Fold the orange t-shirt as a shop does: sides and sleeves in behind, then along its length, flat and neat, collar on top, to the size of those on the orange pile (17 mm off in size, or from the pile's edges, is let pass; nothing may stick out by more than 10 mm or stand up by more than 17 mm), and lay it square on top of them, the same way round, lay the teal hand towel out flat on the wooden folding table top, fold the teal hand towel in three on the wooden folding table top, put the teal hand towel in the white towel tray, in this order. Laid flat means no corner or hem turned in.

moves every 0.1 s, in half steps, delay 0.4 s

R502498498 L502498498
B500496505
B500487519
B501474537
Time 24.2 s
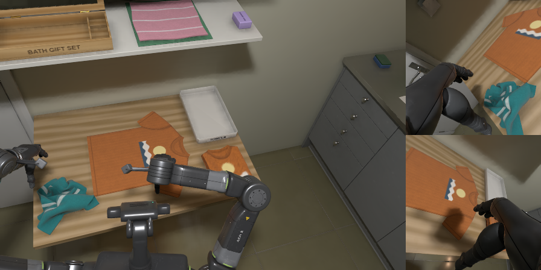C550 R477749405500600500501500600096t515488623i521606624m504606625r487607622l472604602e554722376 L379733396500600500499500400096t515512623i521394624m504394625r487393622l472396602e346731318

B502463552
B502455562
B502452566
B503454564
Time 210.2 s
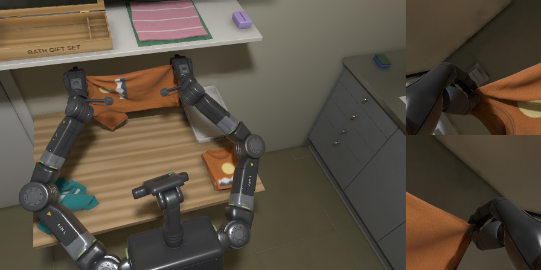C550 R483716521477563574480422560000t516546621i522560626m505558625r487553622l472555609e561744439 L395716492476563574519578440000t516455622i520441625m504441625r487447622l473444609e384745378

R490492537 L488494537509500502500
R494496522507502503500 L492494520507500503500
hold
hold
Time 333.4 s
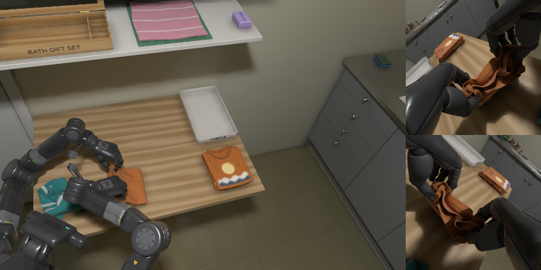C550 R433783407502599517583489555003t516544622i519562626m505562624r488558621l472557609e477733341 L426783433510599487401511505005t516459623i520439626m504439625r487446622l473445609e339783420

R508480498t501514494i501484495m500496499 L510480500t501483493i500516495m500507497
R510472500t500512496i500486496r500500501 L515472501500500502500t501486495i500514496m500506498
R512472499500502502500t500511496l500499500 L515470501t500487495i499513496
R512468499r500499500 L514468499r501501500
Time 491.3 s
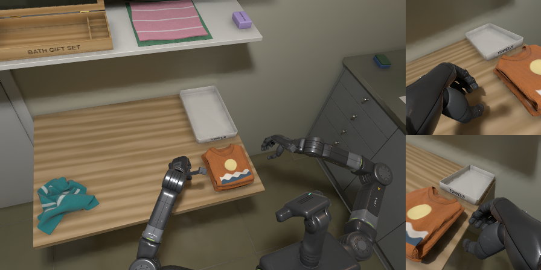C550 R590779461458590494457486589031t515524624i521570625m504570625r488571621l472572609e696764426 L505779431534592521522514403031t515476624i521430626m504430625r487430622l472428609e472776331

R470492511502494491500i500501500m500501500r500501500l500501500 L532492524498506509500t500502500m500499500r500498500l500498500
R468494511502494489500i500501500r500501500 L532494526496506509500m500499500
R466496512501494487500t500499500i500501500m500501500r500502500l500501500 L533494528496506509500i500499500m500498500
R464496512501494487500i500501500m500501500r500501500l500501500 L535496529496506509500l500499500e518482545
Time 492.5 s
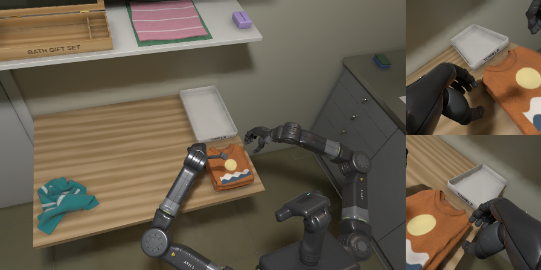C550 R572778468478597492445495583039t515520625i521574625m504574625r488574622l472576609e672755434 L521778446520598510508509401039t514480624i521426626m504426625r487425622l472423609e480770353

R478522501507496492500t500499500i500501500m500501500r500501500l500501500 L525522521500506508500t500501500m500499500l500499500
R480524500505496493500 L522524518502506508500
R482522500503496493500m500501500r500501500l500501500 L520524516501506506500t500501500i500499500
R482520500503496495500 L517520515499504506500
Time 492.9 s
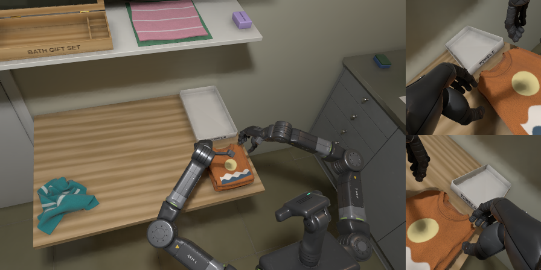C550 R566780469485599494442496581042t515519625i521575625m504575625r488575622l472577609e664754435 L526780451513599509502508400041t515481624i521425626m504425625r487424622l472423609e484769360

R485518499503496495500 L515516511499504506500
L511510506
R497502497
hold
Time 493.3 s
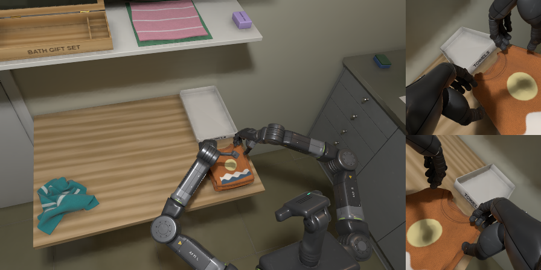C550 R562785469490599496440497580043t515518625i521576625m504576625r488576622l472578609e659755435 L530785455509599508498509400043t515482624i521424626m504424626r487424622l472422609e487770364

hold
hold
R502498500
R502502500 L500500498
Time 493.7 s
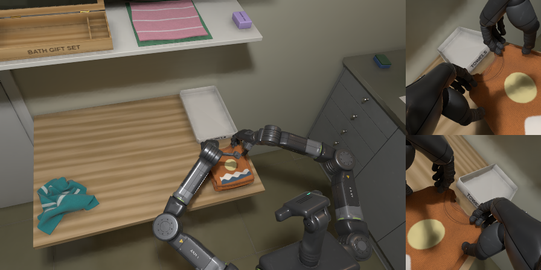C550 R561787469492600497438497579043t515518625i521576625m504576625r488577622l472578609e656755435 L531787456507599508496508400043t515482624i521424626m504424626r487424622l472422609e488771366

R502504500 L500504498
R502506498 L502506498
R502506498 L502506500
R502508498 L502506500
R502508500 L502508498
R502508500 L502508498
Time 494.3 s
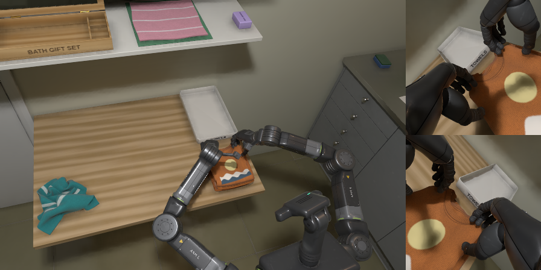C550 R561788469492600497439497579043t515518625i521576625m504576625r488577622l472578609e656756435 L531788456507599508496508400043t515482624i521424626m504424626r487424622l472422609e488771366

R502506498 L500506498
R502506498 L500506498
R502506498 L502506498
R502506498 L502506498
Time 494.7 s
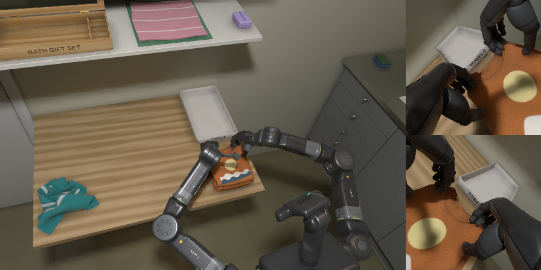C550 R561790469492600497439497579043t515518625i521576625m504576625r488577622l472578609e657757436 L531790456507599508496508400043t515482624i521424626m504424626r487424622l472422609e488772366

R502506498 L502506500
R502506498502500502500 L502508498
R502508500 L502508498
R500508500 L502506498
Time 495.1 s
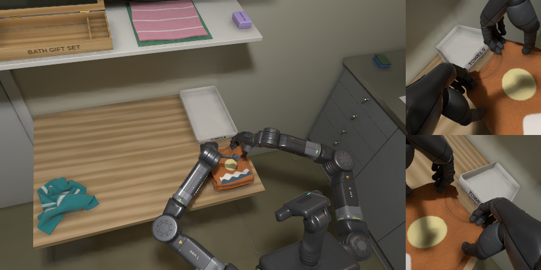C550 R561791469492600497439497579043t515518625i521576625m504576625r488577622l472578609e657757436 L531791456507599508496508400043t515482624i521424626m504424626r487424622l472422609e488773365

R500508498 L502506500
R502508498 L502508500
R502508498 L502508500
R502496500 L502496498
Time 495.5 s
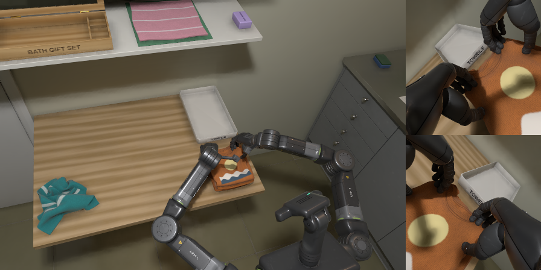C550 R561793469491600498439496579043t515518625i521576625m504576625r488577622l472578609e657758436 L531793456507599508496508400043t515482624i521424626m504424626r487424622l472422609e487774365

R500496500 Li499500500
Lt500502501
hold
Rt501500499
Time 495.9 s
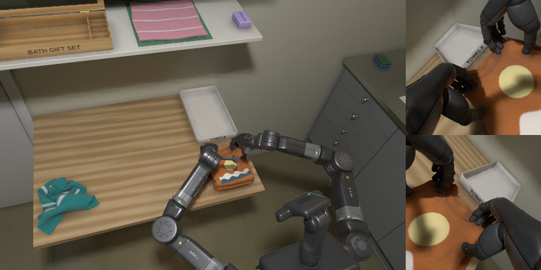C550 R561794469491600498439496579044t515518625i521576625m504576625r488577622l472578609e658759436 L531794456507599508496508400043t515482624i521424626m504424626r487424622l472422609e487775365

Li500500499
hold
Rt500501500
Lt501501500i500500501
R502500498m501500500
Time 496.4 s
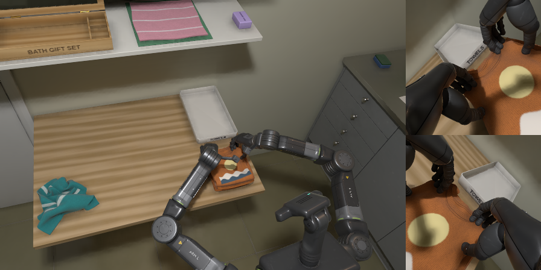C550 R561794469491600498439496579044t515517624i521576625m504576625r488577622l472578609e657759436 L531794456507599508496508400043t515482625i521424626m504424626r487424622l472422609e488774365

Rm501500501 L502500500t501502499
hold
Rt500504500i500498500m500499500r500496500l501496500 Lt500497500i500502500m500501500r500505500l500505500
Rt501513499i500493499m500497499r500494500l501494500 Lt500491499i500505499m500503499r500506500l500506500
Rt501521496i499489498m500494498r500494500 L502500498t501485498i500508499m500504499
Rt501519496i499490498m500494499r500495500l500496500 Lt501484497i500508498m500504499r500503500l500503500
Rt500508498m500495499r500495500l500496500 Lt501492499i500505499m500503500r500503500l500503500
R502500498t500499501i500498500m499497500r500495500l500495500 L502500500t500499500i500502500m500503500r500504500l500504500
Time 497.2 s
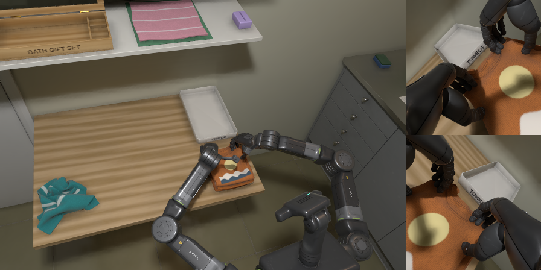C550 R561794469491600498439496579041t515519624i521575625m505576625r488575622l473576609e657759436 L531794456507599508496508400042t515482624i521425626m504425625r487427622l472425609e488774365

Rt499495502i500500501r500495500l500495500 Lt500503501
Rt499494502i501502501 Lt500503501r500503500l501503500
Rt499495502m500498501r500497500l500497500 Lt500503501
Rt500495502i500501501 L502502498t500503501l500502500
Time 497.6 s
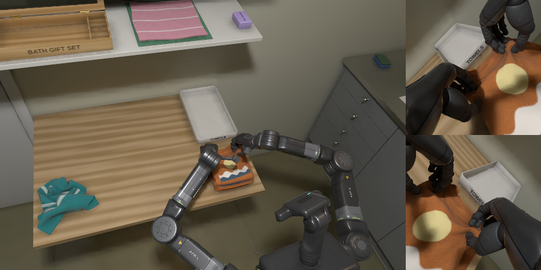C550 R561794469491600498439496579015t516537621i520564623m505570624r488568622l473570609e657759436 L531794456507599508496508400022t515468622i521432624m504429625r487432622l472429609e487775365

Rt500496501 Lt500503501i500499501r500501500
R502502498m500498500r500498500l500498500 Lt500503501
Rt500498500i500499500r500498500
R502500498 Lm500501501r500501500l500501500
Ri500501500r500499500l500501500
Rt500496501i500503500m500501500r500504500l500505500 Lt500504501i500498500m500499501r500497500l500497500
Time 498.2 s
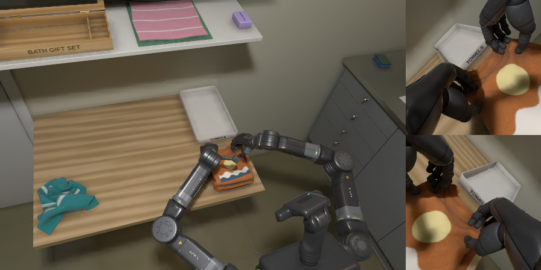C550 R561794469491600498438496579022t515530624i521565625m504568625r488563622l473565609e657759436 L531794456507599508496508400024t515471623i521432625m504431625r487436622l472434609e488775365

Rt500493501i500506500m500504500r500509500l500509500 Lt500506501i500497500m500498500r500493500l500493500
Rt500493501i500506500r500509500l500509500 Lt500507501i500496500m500497500r500492500l500492500
Rt499493500i500505500m500504500r500507500l500506500 L502500498t500507501
Rt499494500i500504500 Lt500507501i501497500
Rt499494501i500503501 Lt501507501
Rt500494501 Lt501507500
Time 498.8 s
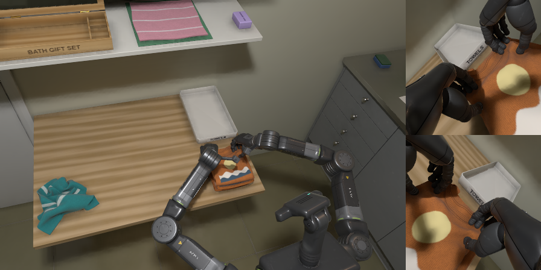C550 R561794469491600498439496579027t515527624i521569625m504570625r488567622l472570610e657759436 L531794456507599508496508400027t515473624i521431625m504430626r487431622l472430609e488775365

Rt500499500r500497500l500497500 Lt501504500i500501500m500502500r500502500l501502500
Rt501510498i500495499m500498500r500495500l500496500 Lt500497500r500505500l501505500
Rt501519496i500490498m500495499 Lt501490498i500504499m500503499r500505500l500505500
Rt502524493i500488497m500494498 Lt501483496i499508498m500504498
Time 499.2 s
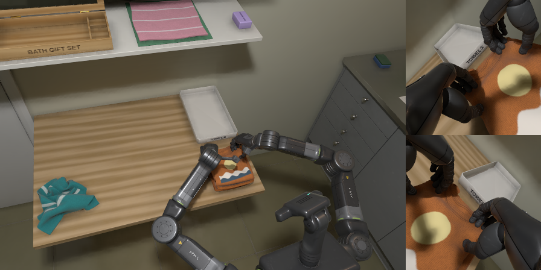C550 R561794469491600498439496579035t515522624i521573625m504572625r488572622l472574610e657759436 L531794456507599508496508400033t515476624i521428625m504428626r487428622l472426609e488775365

Rt502523492i500487497m500492498r500498500l500497500 Lt503476493i499512497m500506498r500502500
R502500500t501513495m500493499r500497500l500496500 L500500500t502478492i499512497m500506498l500501500
Rt500501500i500497499m500496500r500496500l500496500 Lt501488496i500508498m500505499r500503500l500503500
R502500498t499497502i500498500r500495500l500496500 L502500498t500500501i500503500m500502500r500504500l500504500
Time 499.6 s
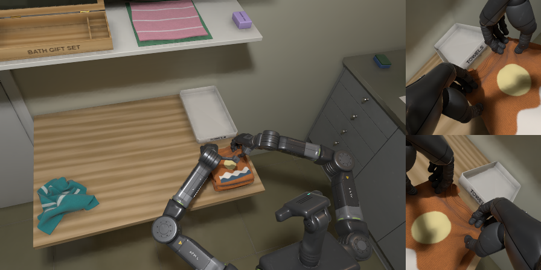C550 R561794469491600498439496579018t516535622i521566624m504569624r488568622l472570610e657759436 L531794456507599508496508400026t515472623i521430625m504431625r487433622l472431609e488775365

Rt499494504i500500501m500499501l500497500 L502500498t499508504i500499501m500500501l500504500
Rt499493503i500502501r500497500l500497500 Lt499510504i500498501r500503500l501504500
Rt499494503r500498500l500497500 Lt499509504i500498501m500500501r500503500
Rt499495502i500501501r500497500 L502502500t499507503i501498501m500500501
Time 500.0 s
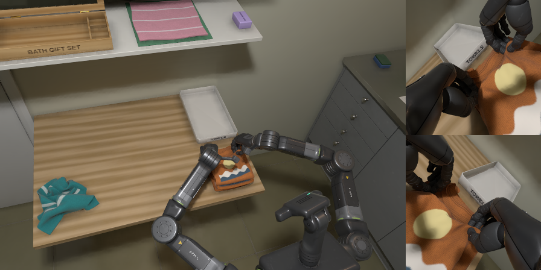C550 R561794469491600498438496579002t517545619i521561623m504564624r488564622l472566610e657759436 L531795456507599508496508400000t517450617i520441622m504437623r487435622l472433609e488775365

R502502500t499495502i500501501r500498500 Lt499506502i501497501m500499501
Lt500505502l500501500
Li500497501
R502500498t500495501i500502501m500500501r500503500l500503500 Lt500506502r500498500l500498500
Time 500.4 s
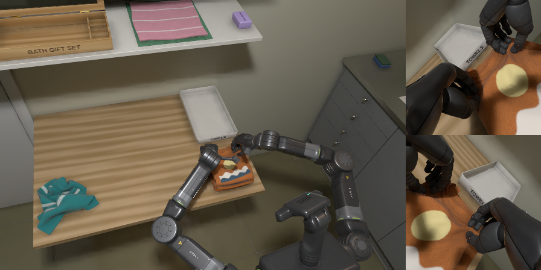C550 R561794469491600498439496579009t516539622i521562624m504564625r488561622l472562610e657759436 L531794456507599508496508400006t516459621i520439624m504437624r487439622l473437609e487775365

Rt500493501i500503501m500502501r500505500l500506500 L502502498t500508502i500497502m500498501r500495500l500495500
Rt500492501i500503500r500506500l501506500 Lt500509501r500495500l500494500
Rt500493501 L502502498t500509501i500496501
Rt500494501i500503500 Lt500508501m500498500
Rt500499500i500501500r500497500l500497500 L502502500t501505502i500498501m500501500r500501500l500502500
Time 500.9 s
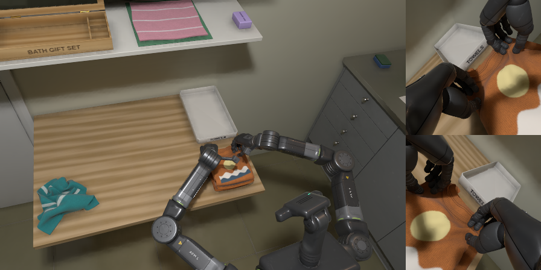C550 R561794469491600498439496579013t515535624i521563625m504564625r488561622l472563610e657759436 L531794456507599508496509400011t515463623i521438624m504437625r487439622l473437609e488775365

Rt500506499i500498500m500499500r500494500l500494500 L502500500t501500500i500501500r500506500l500505500
R502500500t501511497i500494499m500497499 Lt501492498i500504499m500503499l500507500
Rt501517495i500492498m500496499 Lt502486496i500507498m500504499r500505500
Rt502522491i500489496m500494498 Lt502480493i500510497m500506498
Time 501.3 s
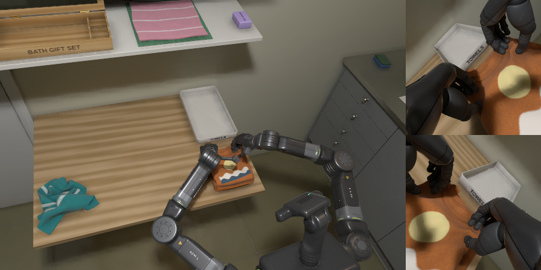C550 R561794469491600498439496579020t515530624i521565625m504564625r488565622l473567610e657759436 L531794456507599508496509400018t515469623i521437625m504435625r487435622l473432609e487775365

Rt502518492i499490496m500494498r500499500l500499500 Lt503479491i499512496m500506498
Rt502517492i499490496m501493497r500499500 Lt502484493i499511496m501506498r500502500l500502500
Rt502517492i499489496m501493498r500498500l500498500
Rt502518492i500488496 L502500498m500503499r500503500l500503500
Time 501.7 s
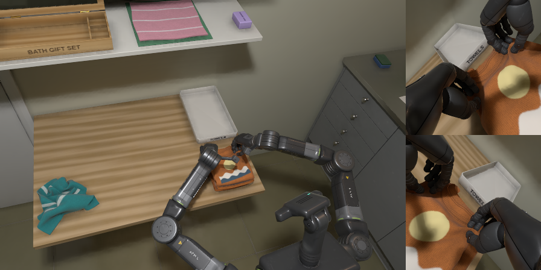C550 R561794469491600498438496579003t516543621i521559624m504562624r488560622l473562610e657759436 L531794457507599508496508400004t516459621i521441624m504439624r487441622l473439609e488775365

Lt502492497i500511497m500502500
R502500498t502517492m500493498r500498500l500499500 Lt501496499i500509498r500502500l500502500
Rt501515493i499488496l500498500 L502502498t501499500i500508498m500501501r501502500l500502500
Rt502518491i499486495 Lt501495498i499510497m500502500r500503500l500502500
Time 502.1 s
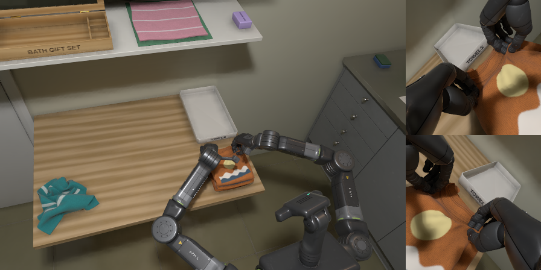C550 R561794469491600498438496579000t516544621i520559624m505560624r488558622l473560610e657759436 L531794457507599508496508400000t516450618i520443624m505445623r487443622l472441609e488775365

Rt502519490m500492497 Lt501495499i499509497l500502500
Ri499485495r500499500 L502500498t502487494i499513495m500504498
Rt502520490 Lt503484492i500515494m500505498l500501500
Rr500499500l500499500 L502502498t503483491i500516493r500501500l500501500
Rt502521490i500485494m500492497r500498499
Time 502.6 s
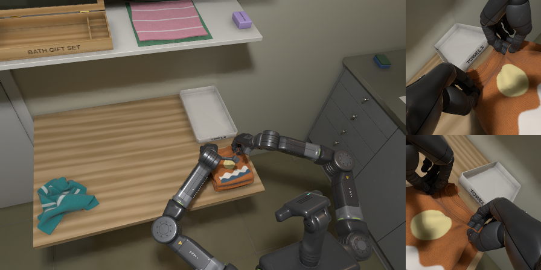C550 R561794469491600498438496579000t517544621i521559624m504560625r488557622l473558610e658759436 L531794457507599508496509400000t516451620i521443625m504445624r487446622l472444609e487775365

R502502498 Li498516494m500505498l500501500
R502498498l500499500 L502498498500500500500t500509505i498503501m500501502r501505500l500505500
Ri499484494m501491497r500499500 Lt499508505m500501502
Rt502522489 Lt500505504i499506499m500503501
Lt500500501i500508498m500505500
Rr500499500l500499500 Lt500498501m500505500
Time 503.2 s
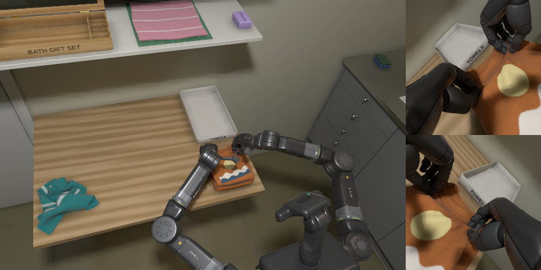C550 R561794469491600498438496579000t516544622i521559625m504559625r487555621l472557609e657759436 L531794456507599508497509400000t516449619i523444625m504447623r487448622l472446609e487775365

Lt500497500i499506498m500501499
Lt501487495i498511496m501504497
Lt503474488i497519492m501510495
Lt504469485i497522491m501512495
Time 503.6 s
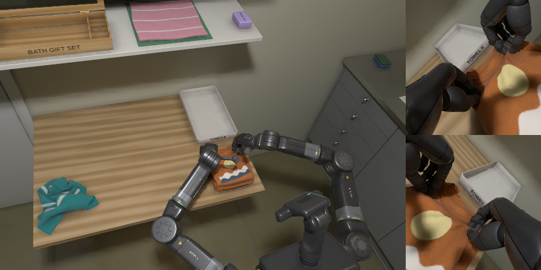C550 R561794469491600498438496579000t516544622i520559625m504558625r487554622l472556609e657759436 L531794456507599509497509400000t515455624i522446626m504450626r488453622l472451609e487775365

hold
hold
Lt505473486i496521490
hold
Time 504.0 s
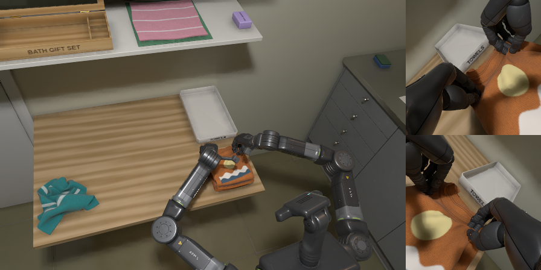C550 R561794469491600498438496579000t516544622i520559625m504558625r487554622l472555609e657759436 L531794456507599509497509400000t514452624i522447626m503451625r488453622l472451609e487775365

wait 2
L502500498496500501500t505474487i496519492
L503498495490500500500t504483492i497516493m502505497r499499500l500499500
L503498495488500501500t502502499i498505497m501496500r499493501l500495500
L503498495486498501500t501508502i497502499m501497500r500497500l500497500
L503498495488498501500t501513502i497497500m500494501r500493500l500495500
